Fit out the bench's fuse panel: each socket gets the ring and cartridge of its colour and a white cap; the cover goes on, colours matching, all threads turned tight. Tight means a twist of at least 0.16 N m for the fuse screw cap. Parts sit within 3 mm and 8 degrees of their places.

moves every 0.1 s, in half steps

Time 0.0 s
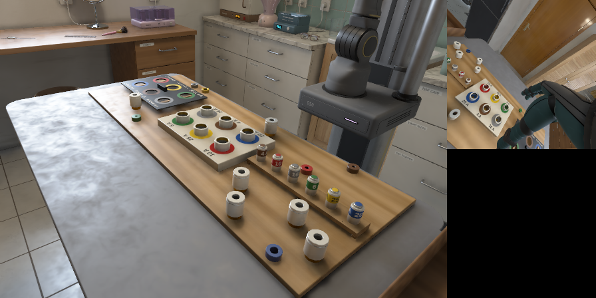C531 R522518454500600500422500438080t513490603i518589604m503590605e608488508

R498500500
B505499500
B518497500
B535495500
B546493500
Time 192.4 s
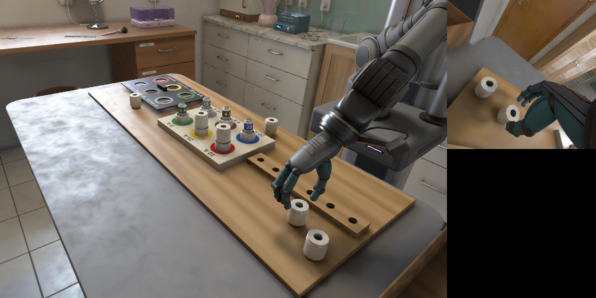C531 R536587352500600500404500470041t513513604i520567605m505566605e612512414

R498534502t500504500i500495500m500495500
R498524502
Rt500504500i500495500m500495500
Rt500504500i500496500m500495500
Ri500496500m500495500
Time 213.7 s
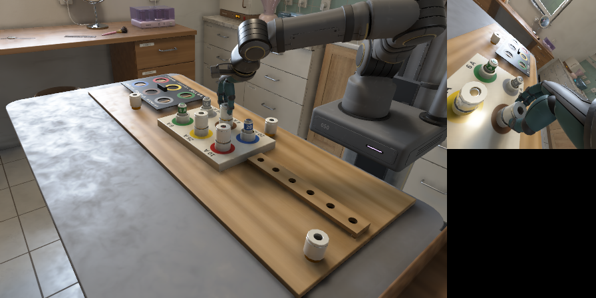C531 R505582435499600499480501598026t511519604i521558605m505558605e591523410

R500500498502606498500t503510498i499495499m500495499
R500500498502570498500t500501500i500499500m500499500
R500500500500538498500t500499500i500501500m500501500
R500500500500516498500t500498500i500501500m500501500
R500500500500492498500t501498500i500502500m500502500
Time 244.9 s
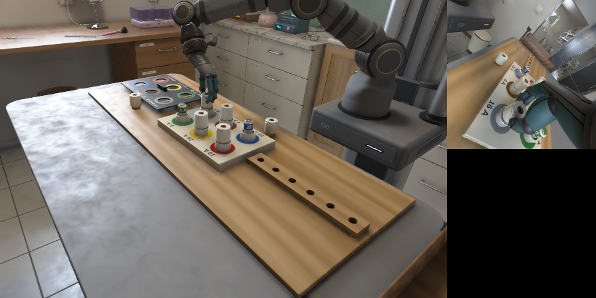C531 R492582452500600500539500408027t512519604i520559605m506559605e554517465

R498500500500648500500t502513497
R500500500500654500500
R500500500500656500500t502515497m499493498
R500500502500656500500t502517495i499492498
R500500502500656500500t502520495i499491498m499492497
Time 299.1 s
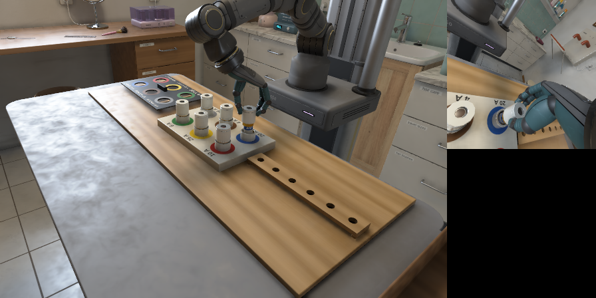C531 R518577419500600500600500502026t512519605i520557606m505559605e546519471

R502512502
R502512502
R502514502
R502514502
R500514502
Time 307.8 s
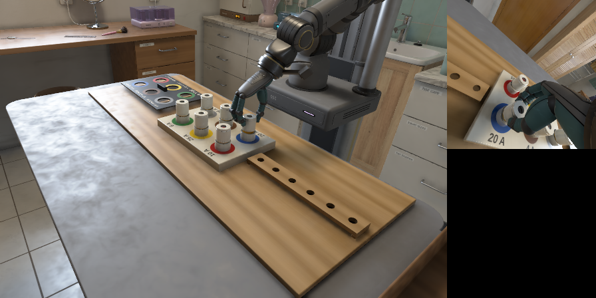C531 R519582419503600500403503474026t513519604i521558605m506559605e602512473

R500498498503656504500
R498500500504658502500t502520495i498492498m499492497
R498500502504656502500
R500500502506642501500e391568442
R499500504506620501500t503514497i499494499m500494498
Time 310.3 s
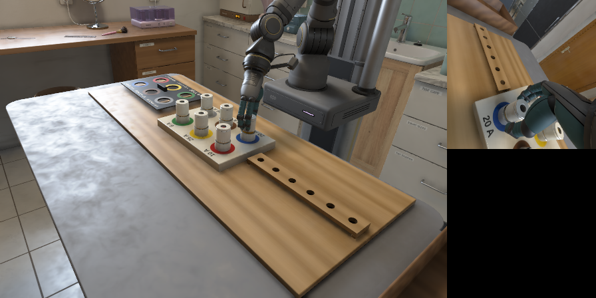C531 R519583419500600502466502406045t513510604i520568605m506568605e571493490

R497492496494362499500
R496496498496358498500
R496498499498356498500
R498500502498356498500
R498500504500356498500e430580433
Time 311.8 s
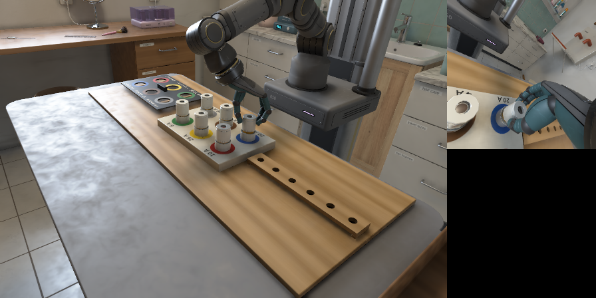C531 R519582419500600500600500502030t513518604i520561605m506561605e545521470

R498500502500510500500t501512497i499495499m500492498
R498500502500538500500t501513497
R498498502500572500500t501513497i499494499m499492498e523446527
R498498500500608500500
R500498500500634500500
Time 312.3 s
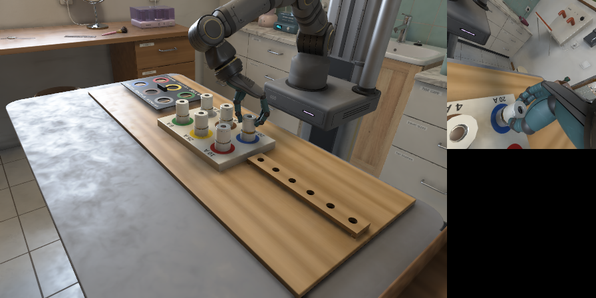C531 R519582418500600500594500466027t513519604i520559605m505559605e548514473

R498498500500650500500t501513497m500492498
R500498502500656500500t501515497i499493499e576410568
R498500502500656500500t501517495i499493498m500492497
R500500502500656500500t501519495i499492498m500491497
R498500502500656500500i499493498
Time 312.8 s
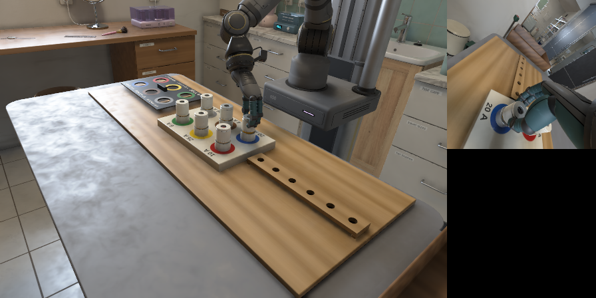C531 R519582418500600501520501402026t513519604i520558605m505558605e561498486

R499500504500652500500
R499502504500640500500
R500502502500626500500e595500486
R498504500500620502500
R498504500500622502500
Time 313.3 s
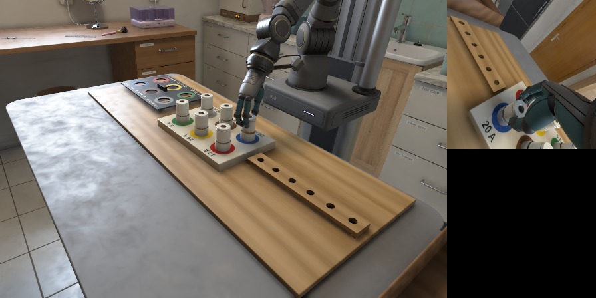C531 R519583419502600501436502424026t512520604i520560605m505559605e577494489

R498500500499630504500
R498496498501640506500
R498496498501648506500
R499498496503654506500
R498500498503656504500e508662406
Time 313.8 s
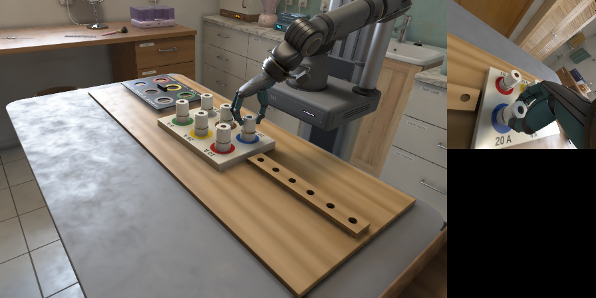C531 R519582419502600499400502507026t512519604i520559605m505558605e605519468

R498500500504658502500
R498502500506652503500
R498502502506638501500
R498500502506614501500t503512497i499495499m500494498
R500500502504578501500t501503500i500499500m500498500
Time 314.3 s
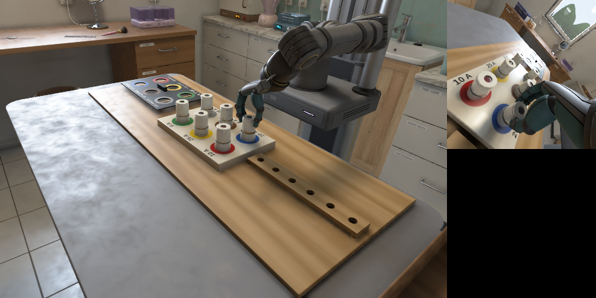C531 R519582418500600499444501583027t510520604i520559605m505559606e592537455

R500500502504546501500t501499500i500501500m500501500
Rt501498500i500502500m500501500
R500502502502500498500t501498500i500502500m500502500
R500500502502468498500t501498500i500502500m500502500e533500506
R500500502500436498500t501494500i500507500m500507499
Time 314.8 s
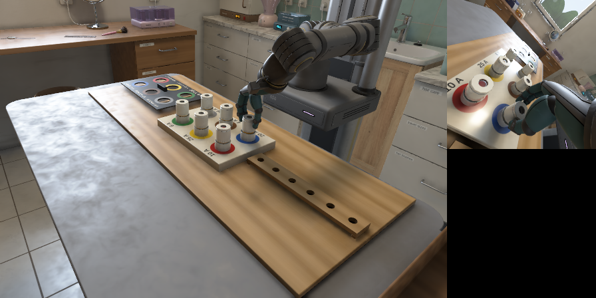C531 R519583418500600500450500586033t510517604i520562605m505562606e587538454

R500498502500402500500t502493500i500507500
R500498502500380500500t502495500
R499498504500366502500e601440559
R499498504500358502500
R499500504500356502500
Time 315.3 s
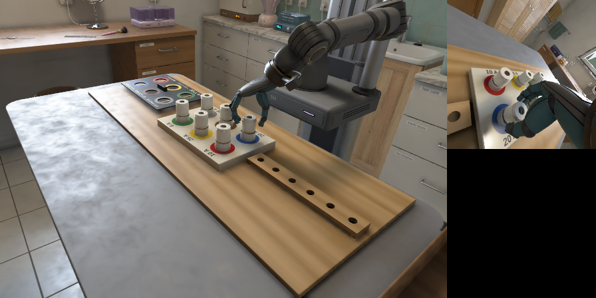C531 R519582418501600499403501523044t512511604i520568605m505568605e605530462

R498500504500356502500
R498502504500358502500
R498502504500360502500
R498502502499370504500
R500496498498378504500e334398604
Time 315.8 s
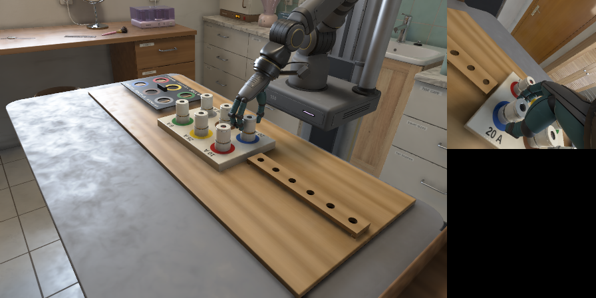C531 R519585419502600502422503437044t512511604i520568605m505568605e592501480

R499488496496382503500
R498484498496380503500
R494482497494376501500
R495486495494368501500
R497490496494362499500e428532465
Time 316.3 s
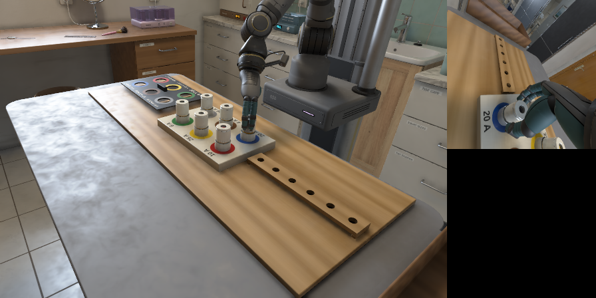C531 R519583419499600502491502400044t512511604i520568605m505568605e568494491

R496496498496358498500e428548444
R498498500498356498500
R498500502498356498500
R498500504498356498500
R498500504500356498500
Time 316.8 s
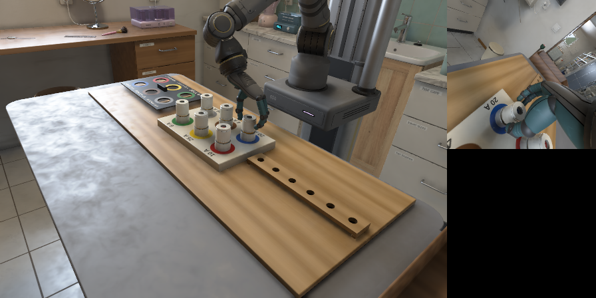C531 R519582418499600500576501435044t512511604i520568605m505568605e554504480

R498500504500362498500t501505500i500495500m500496500
R498500504500376498500t501506500m500495500
R498500504500402498500i500495500e472576454
R499500504500438498500t500504500i500495500m500495500
Rt500504500i500495500m500495500
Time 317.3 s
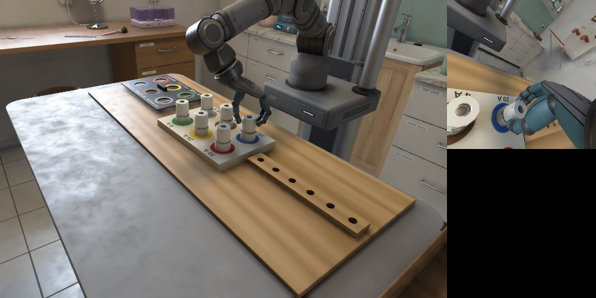C531 R519583419500600500600500499032t513517604i520562605m505562605e546520471

hold
Rt500503500i499500500m500495500
Rt500502500i499499500m500499500
Rt501509498i499496499m500497499
R498500502500510500500t501511497i500494499m500496498
R498500500500538500500t501511497m500495498
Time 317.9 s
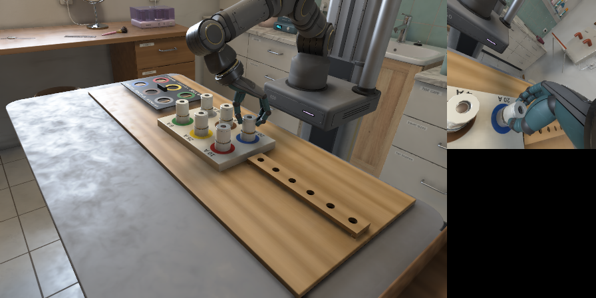C531 R519583419500600500600500501028t513519604i520560605m505559605e546521470

R498498500500572500500t501512497i499494499m500494498
R500498500500606500500t501512497i499493498m500493498
R500498500500630500500t501513497
R500498500500644500500i499492498e563406562
R498498502500652500500t501515497
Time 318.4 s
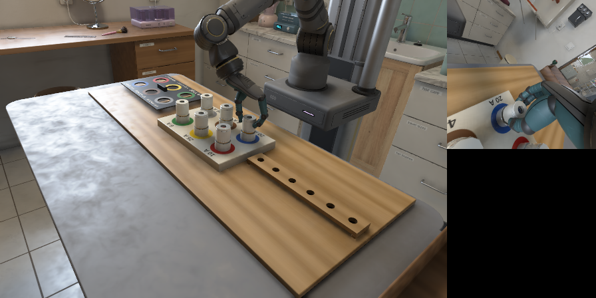C531 R519583418500600500581500441027t513519604i521559605m505559605e551507478

R498498502500652500500t501517496i498492499m500493498
R498498502500654500500t501519495i498492498
R498498502500654500500m500493498
R498500502500648500500
R498500502500636500500e576476524
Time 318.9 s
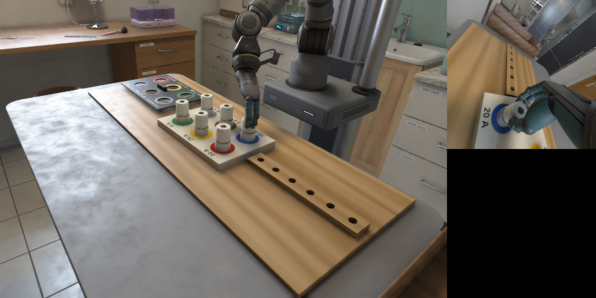C531 R519583419500600501493501400026t512519604i520559605m505558605e566494490

R498502502500624500500
R498502502500616500500
R498502500500614502500e647548426
R498500500499614504500t503517495i499490498m500491497
R498496500499608506500
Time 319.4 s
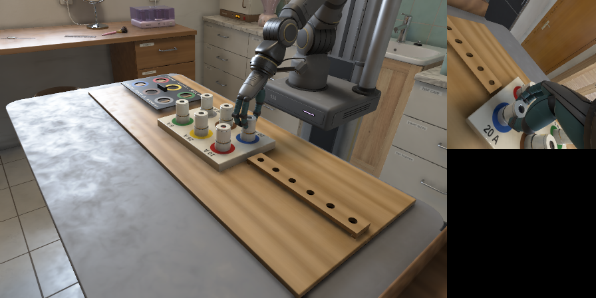C531 R519583419503600501424502436026t513520604i520560605m505559605e587498483

R498496498499600506500
R498496498499592504500
R498498498502588502500
R498498500502586502500
R498500500502584502500
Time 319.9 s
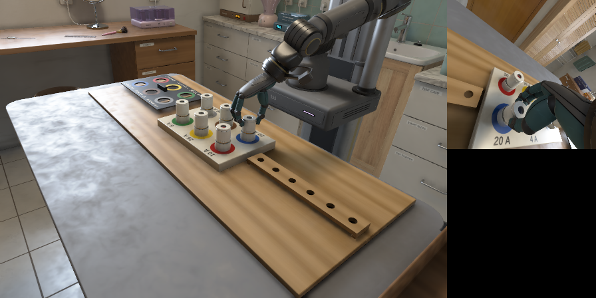C531 R519583419501600499400501492026t511520604i521558605m506559605e606519469

R498500502502584502500
R498500502502586500500
R498500502502586500500t507518495i498492498m499491497e463566455
R498500502502584500500
R498500502500570500500t511518495
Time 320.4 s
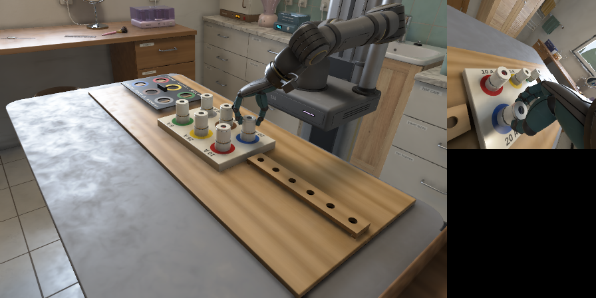C531 R519583418500600500411500546025t507520603i521558605m506559605e603533460

R498500502500554500500
R498500502500542500500t513518496
R498500500500492500500t514518495
hold
R498498500t516519495i498492498
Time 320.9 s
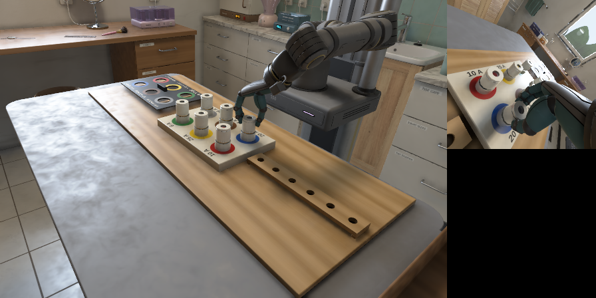C531 R519583419500600500421499561025t507520604i521558605m505558605e599535458

hold
hold
R498500500500500500500
R498500500500502500500
hold
R496500499
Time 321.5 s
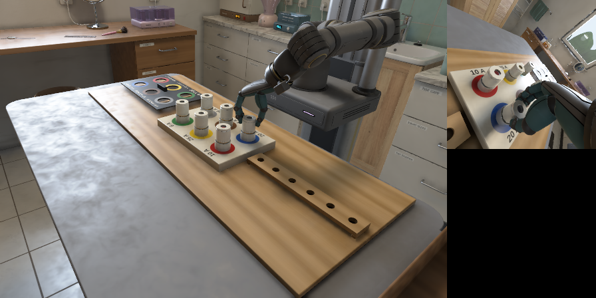C531 R519583419499600501419499558025t510520604i521559605m505558605e600535459

R498500502500500500500
Rt513518495i497490498
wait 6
Rt511518495m499494498
R496500498t506509498i499495499m499497499
R494500497498498498500t500499500i500501500m501500500
R494498497m501501500
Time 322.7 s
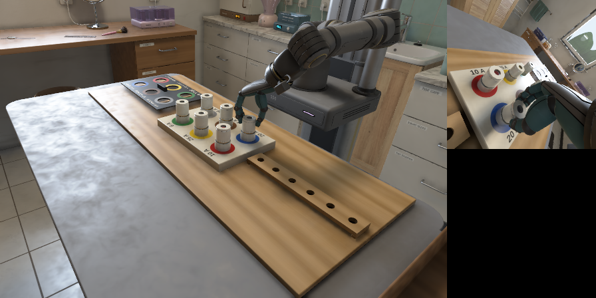C531 R519583419499600501418499558026t509519604i521559605m505558605e600534459

Rt501498500i500502500m501502500
Rt502499500i500502500m500503500
Rt502497500i500504500m500503500
Rt503494500i500506500m500507500
Rt503494500i499505500
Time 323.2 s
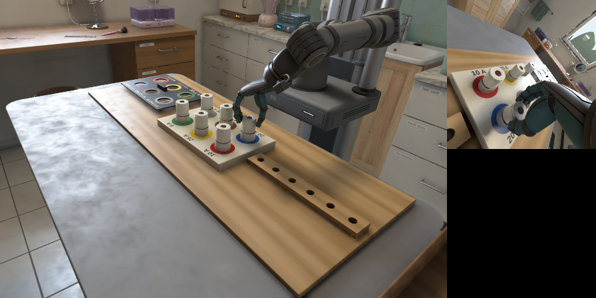C531 R519583419500600500418500557035t511515604i521564606m505562605e600534459

Rt502497500
Ri499501500
R498496500t500498501i500502500m500502501
R498480500t500493501i500508500m500508501
R493460505t500487500i500513500m500513500
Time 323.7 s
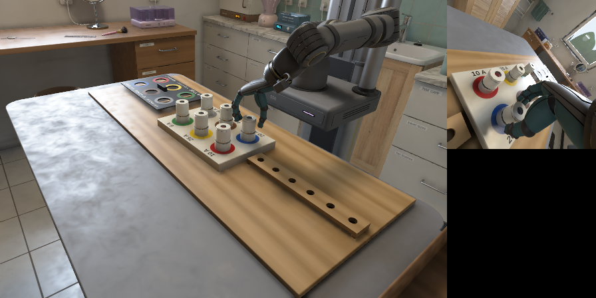C531 R519582418500600500418500557051t512508605i520571606m506571606e600534459

R472446533500504500500t500484500i500517500m500517500
R445442568500508500500t500484498i500515498m500516499
R417458600500512500500
R400476620500514500500e470476500
R390492631500514500500m500502500
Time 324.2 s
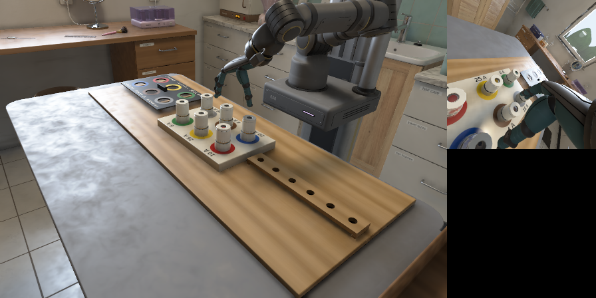C531 R507573433500600500421500561080t512490603i520586605m506589605e597528460

R388500635500514500500
R388502637500514500500
R388504637502514502500
R388504637502514502500e420486496
R388504637500514502500e410492497
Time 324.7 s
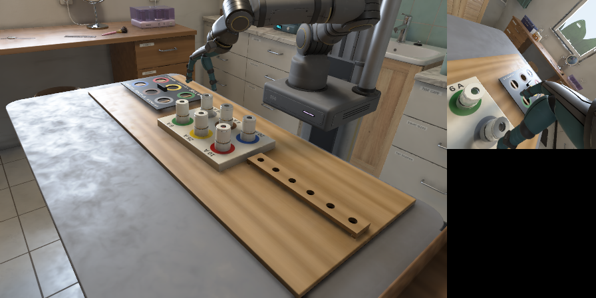C531 R488574456500600500427500568080t512490603i520585605m506590605e585524459

R388504637500514500500
R388504637500514500500
R388506637500514500500
R388508635500514502500
R392518631500514502500
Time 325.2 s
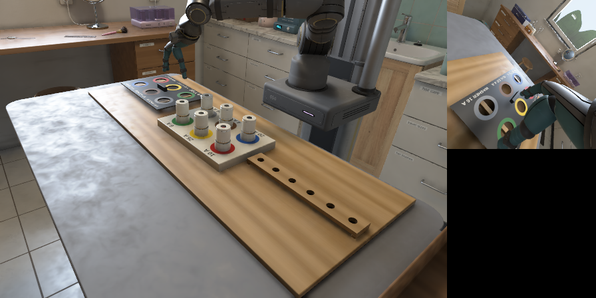C531 R464575484501600500434501575080t512490603i520585605m506590605e564522461

R400532620500512502500
R426546591500510502500
R452552560
R476540531500504500500
hold
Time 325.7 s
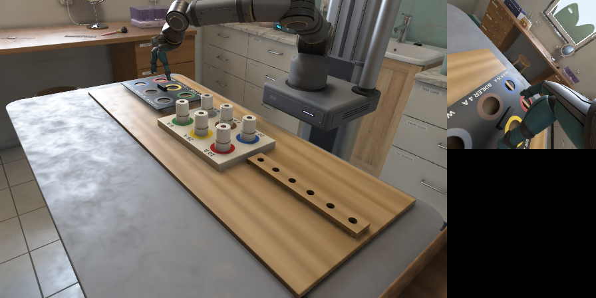C531 R452583499500600500438500579080t512490603i520586605m506590605e548526466

R496510503
hold
hold
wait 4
R502498500
hold
